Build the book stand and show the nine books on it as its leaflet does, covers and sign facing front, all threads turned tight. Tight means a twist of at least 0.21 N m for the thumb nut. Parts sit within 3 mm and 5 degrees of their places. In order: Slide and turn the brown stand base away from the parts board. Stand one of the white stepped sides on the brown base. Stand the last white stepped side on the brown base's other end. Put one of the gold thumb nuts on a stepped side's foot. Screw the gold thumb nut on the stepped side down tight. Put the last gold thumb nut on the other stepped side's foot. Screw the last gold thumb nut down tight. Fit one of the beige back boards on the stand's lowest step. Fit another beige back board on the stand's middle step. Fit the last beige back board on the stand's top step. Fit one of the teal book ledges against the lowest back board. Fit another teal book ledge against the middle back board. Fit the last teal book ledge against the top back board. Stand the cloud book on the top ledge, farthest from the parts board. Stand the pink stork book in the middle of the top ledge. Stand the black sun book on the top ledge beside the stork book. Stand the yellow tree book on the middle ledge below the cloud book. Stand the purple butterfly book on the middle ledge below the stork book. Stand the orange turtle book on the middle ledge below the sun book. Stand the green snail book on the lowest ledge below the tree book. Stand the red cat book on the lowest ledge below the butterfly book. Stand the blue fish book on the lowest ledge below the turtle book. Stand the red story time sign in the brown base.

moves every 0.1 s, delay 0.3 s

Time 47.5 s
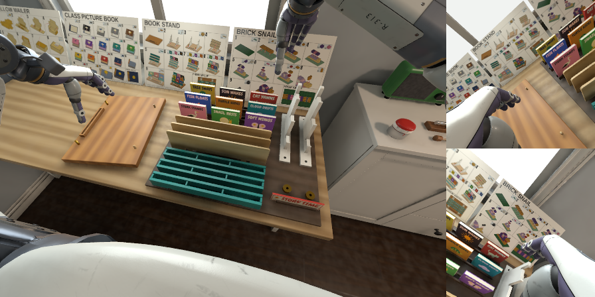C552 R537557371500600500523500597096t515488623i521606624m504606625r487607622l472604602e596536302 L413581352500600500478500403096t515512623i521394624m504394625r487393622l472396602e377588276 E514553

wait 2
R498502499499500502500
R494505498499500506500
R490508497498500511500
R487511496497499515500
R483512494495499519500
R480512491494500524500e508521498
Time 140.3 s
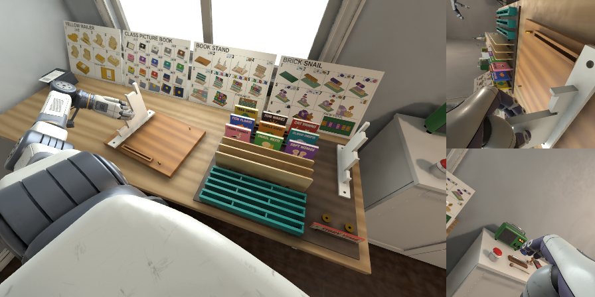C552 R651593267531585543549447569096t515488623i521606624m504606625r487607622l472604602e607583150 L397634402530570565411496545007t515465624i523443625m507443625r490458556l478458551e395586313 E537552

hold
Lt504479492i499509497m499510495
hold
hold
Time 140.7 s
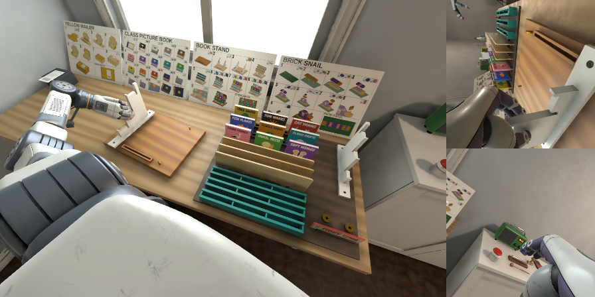C552 R651593267531585543549447569096t515488623i521606624m504606625r487607622l472604602e607583150 L397634402530570565411496545007t515465624i523443625m507443625r490458556l478458551e395586313 E537552

L500502500
L499503500500500499500
L499502500500500498500
L499502500500500498500
L499502500500500498500
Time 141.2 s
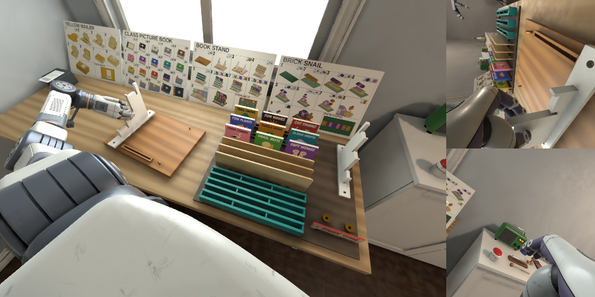C552 R651593267531585543549447569096t515488623i521606624m504606625r487607622l472604602e607583150 L397634402530570565411496545007t515465624i524443625m506443625r490458556l478458551e395586313 E537552

L498502500500500498500
hold
L499504500500500499500
L500506500500500499500
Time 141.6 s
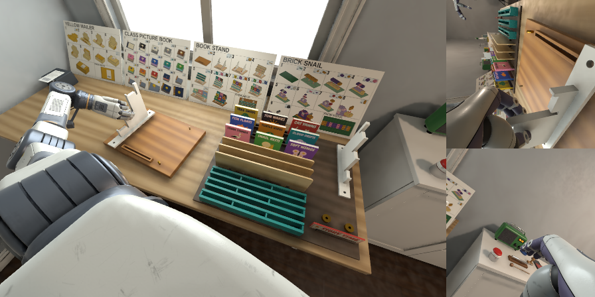C552 R651593267531585543549447569096t515488623i521606624m504606625r487607622l472604602e607583150 L397634402531569565411498545007t515465624i524443625m506443625r490458556l478458551e396586314 E537552

L500506499
L501506499
L500506500t506479492
L499501501500500500500
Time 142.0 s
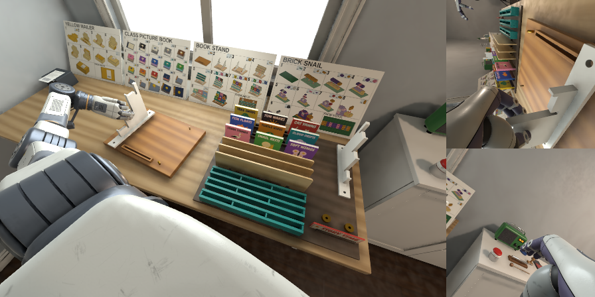C552 R651593267531585543549447569096t515488623i521606624m504606625r487607622l472604602e607583150 L396634402532568565411499545007t515464624i524443625m506443625r490458556l478458551e396586315 E537552

hold
hold
hold
hold
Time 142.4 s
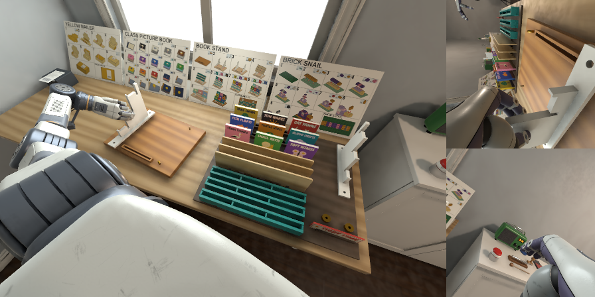C552 R651593267531585543549447569096t515488623i521606624m504606625r487607622l472604602e607583150 L397634402533568566411499545007t515464624i524443625m506442625r490458556l478458551e396586315 E537552

hold
L500497500
L500493500
L500490501
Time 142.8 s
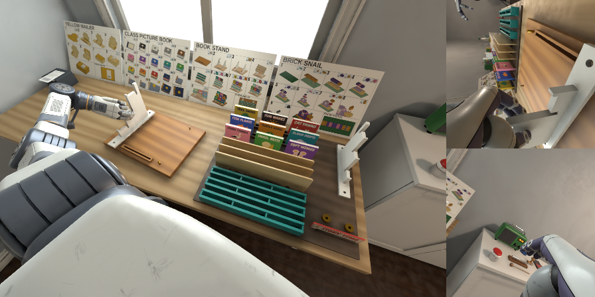C552 R651593267531585543549447569096t515488623i521606624m504606625r487607622l472604602e607583150 L397634402533568566411499545007t515464624i524443625m506442625r490458556l478458551e396586315 E537552

L500490500i497511496
L500492500
hold
hold
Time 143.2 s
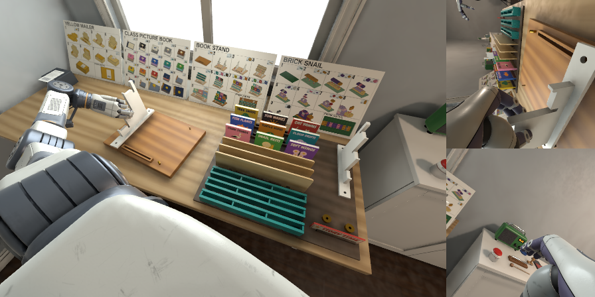C552 R651592267531585543549447569096t515488623i521606624m504606625r487607622l472604602e607583150 L397631402532568565411500545007t517464624i525442625m506443625r490458556l478458551e396586314 E537552

L500500500
hold
L500495501500501500500
L500486504501502501500
L500484508501504503500t502479492
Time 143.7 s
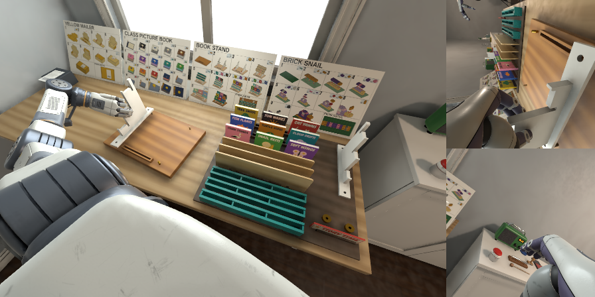C552 R651592267531585543549447569096t515488623i521606624m504606625r487607622l472604602e607583150 L397630402533568565411500545007t517464624i524442625m506444625r490458556l478458551e395585313 E537552

L499491512502507505500
L499502511501507505500
L499511507501504503500
L499514502
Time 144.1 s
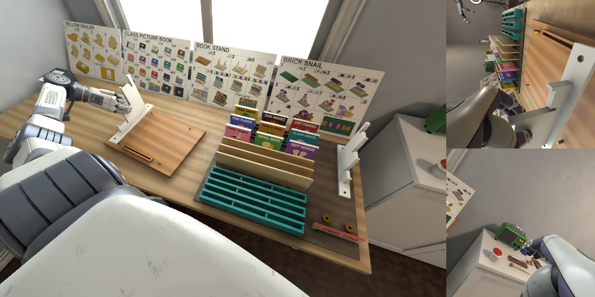C552 R651592267531585543549447569096t515488623i521606624m504606625r487607622l472604602e607583150 L397626404533569565413497548007t517464624i524442625m506444625r490458556l478458551e395583316 E537552

L499509500
hold
Lt501480492
hold
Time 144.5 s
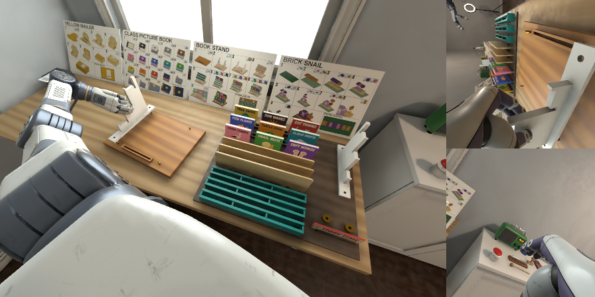C552 R651592267531585543549447569096t515488623i521606624m504606625r487607622l472604602e607583150 L396630407534569564415493553007t517464624i524442625m506444625r490458556l478458551e400579323 E537552

hold
L500502500
L500504500500500501500
L501506501
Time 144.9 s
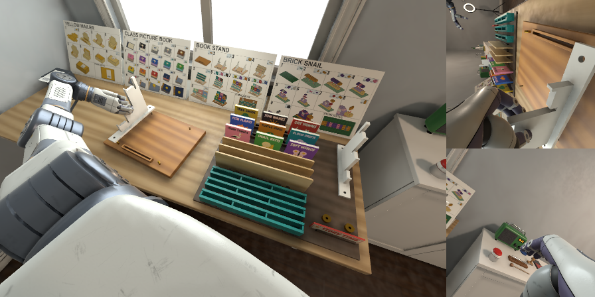C552 R651592267531585543549447569096t515488623i521606624m504606625r487607622l472604602e607583150 L396630407534569564415493553007t517464624i524442625m506444625r490458556l478458551e400579324 E537552

L500505501
L500505500
L500505500
L500506499
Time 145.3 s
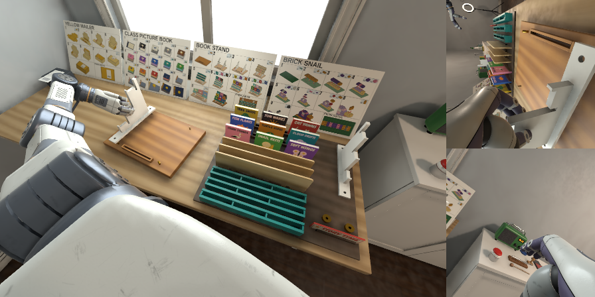C552 R651592267531585543549447569096t515488623i521606624m504606625r487607622l472604602e607583150 L396632407534570564415493553007t517464624i524442625m506444625r490458556l478458551e401580324 E537552

L500505500
L500506500
L500505500
L501504499t500480492m499508496
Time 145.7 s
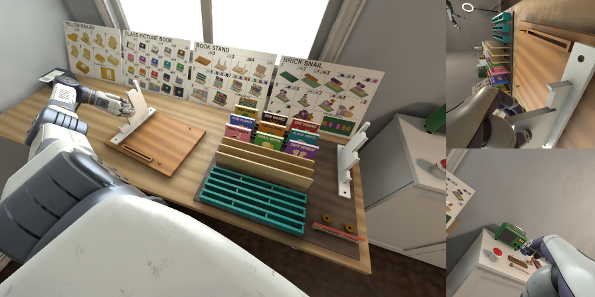C552 R651592267531585543549447569096t515488623i521606624m504606625r487607622l472604602e607583150 L396634407534569564415493553007t517464624i524442625m506444625r490458556l478458551e402580326 E537552

L502502499
L501501499
L499500501
L498499501
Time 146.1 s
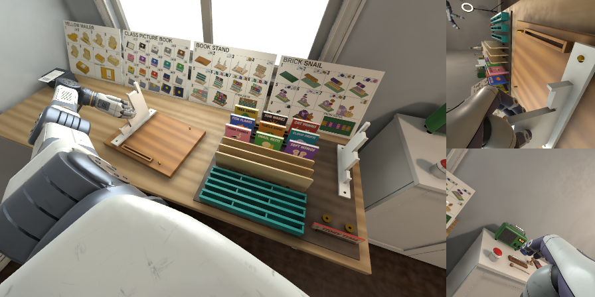C552 R651592267531585543549447569096t515488623i521606624m504606625r487607622l472604602e607583150 L397636407534570564415493553007t516464624i524442625m506443625r490458556l478458551e403580326 E537552

L498499501e507501504
L499501500e506505501
L501502500e504504500
L501502499e500503498
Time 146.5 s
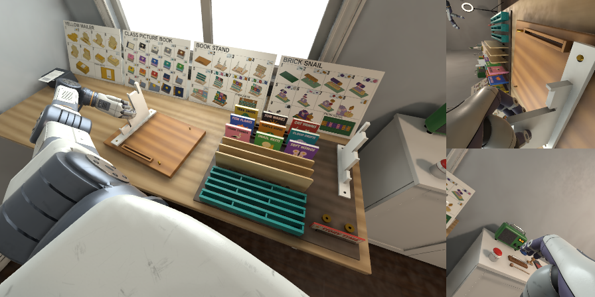C552 R651592267531585543549447569096t515488623i521606624m504606625r487607622l472604602e607583150 L396636407534570564415493553007t516464624i524442625m506443625r490458556l478458551e404580327 E537552

L501503499
L500503499
L500503499
L500503499
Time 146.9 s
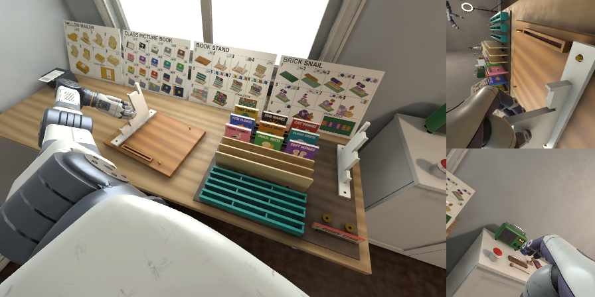C552 R651592267531585543549447569096t515488623i521606624m504606625r487607622l472604602e607583150 L397637407534569564415493553007t516464624i524442625m506443625r490458556l478458551e405581328 E537552

hold
L499500500
hold
hold
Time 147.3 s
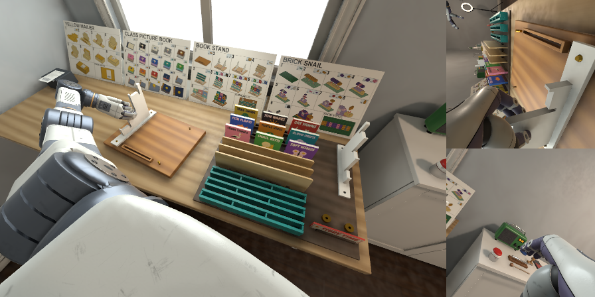C552 R651593267531585543549447569096t515488623i521606624m504606625r487607622l472604602e607583150 L397637407534569564415492553007t515464624i524442625m506443625r490458556l478458551e405582328 E537552

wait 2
L500500500
hold
R500503500e500503500 L499499500e498503498
R500507500e500507500 Le497508496
R500511500e500512500 Le495513494
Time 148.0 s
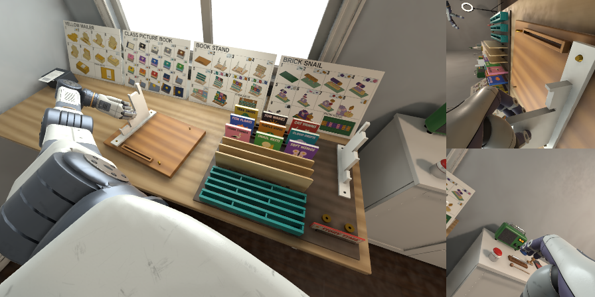C552 R651593267531585543549447569096t515488623i521606624m504606625r487607622l472604602e607583150 L396637407534570564415493553007t515464624i524442625m506443625r490458556l478458551e405581328 E537552

R500514500e500515500 Le493516493
R500517500e500518500 Le492519492
R500519500e500519500 Le492520492
R500520500e500520500 Le493520493
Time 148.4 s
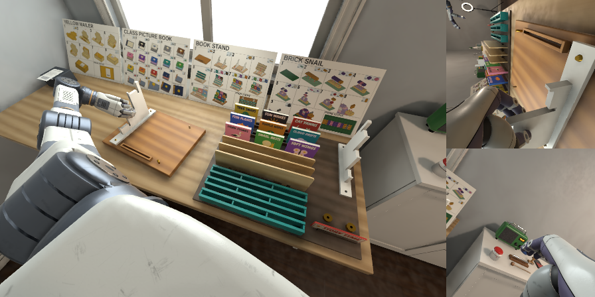C552 R651593267531585543549447569096t515488623i521606624m504606625r487607622l472604602e607583150 L396634407533570563415493553007t515464624i524442625m506443625r490458556l478458551e404581327 E537552

R499521500e500521500 Le494518495
R499521499e500521500 Le494517496
R500521499e500521500 L499500500e494517496
R500518500e501519500 Le495516497
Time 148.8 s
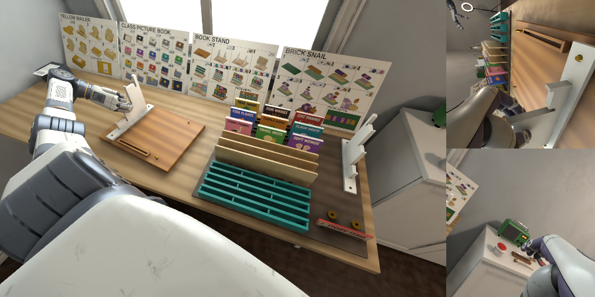C552 R651593267531585543549447569096t515488623i521606624m504606625r487607622l472604602e607582150 L396626407533570563415493553007t515464624i524442625m506443625r490458556l478458551e401581324 E537552

R500516500e501516500 Le497514498
R500513500e500513500 Le498511499
R500510500e500510500
R500505500
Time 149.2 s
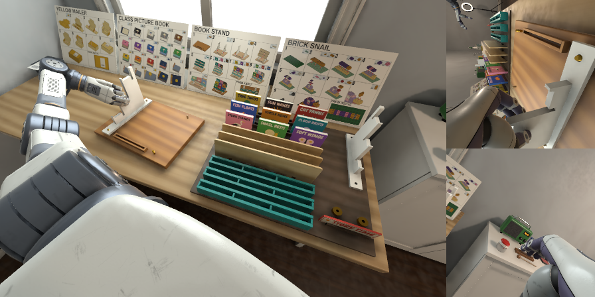C552 R651592267531585543549447569096t515488623i521606624m504606625r487607622l472604602e607582150 L396618407533570564415493553007t515464624i524442625m506443625r490458556l478458551e399580322 E537552

Lt500480493i498512496
hold
hold
hold
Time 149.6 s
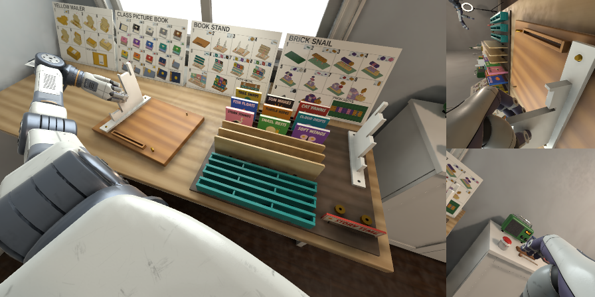C552 R651592267531585543549447569096t515488623i521606624m504606625r487607622l472604602e607583150 L396615407534570564415493553007t516464624i524442625m506443625r490458556l478458551e398580322 E537552

hold
L500500500501500499500
L499499499502500498500
L499498499
L499498499501500499500
L499498499501500499500
L500499499i497513495
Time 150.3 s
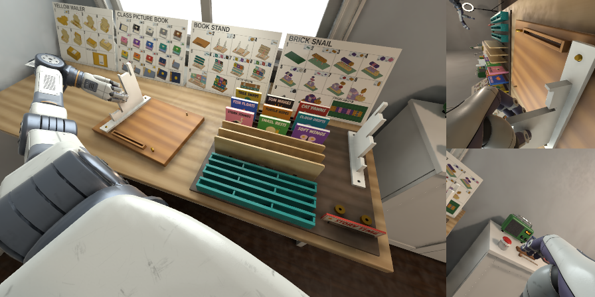C552 R651593267531585543549447569096t515488623i521606624m504606625r487607622l472604602e607583150 L396615407534569564415493552007t515464624i524442626m506443625r490458556l478458551e399580322 E537552

L502500499501500499500
hold
L500501500
L497501501
